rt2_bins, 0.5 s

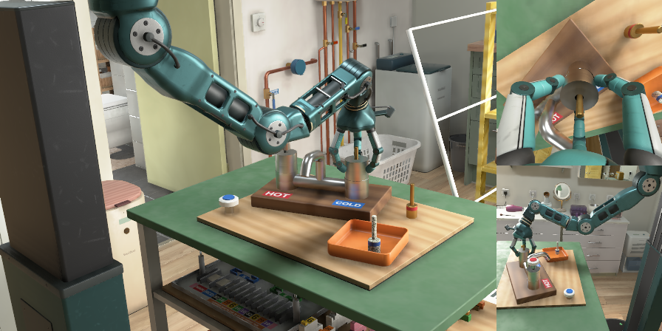R 649 -32 125, 0 0 -100, -83 -56 0, 53, tips 0 -35 152, 30 17 152, -30 17 152. Base. Camera -512 -925 631, 63 70 -32, 73 -68 -6

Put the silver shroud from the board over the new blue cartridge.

0 127 128 166 128 128 128 136 128 122 128 134 132 128 122 132 128 128 128 128
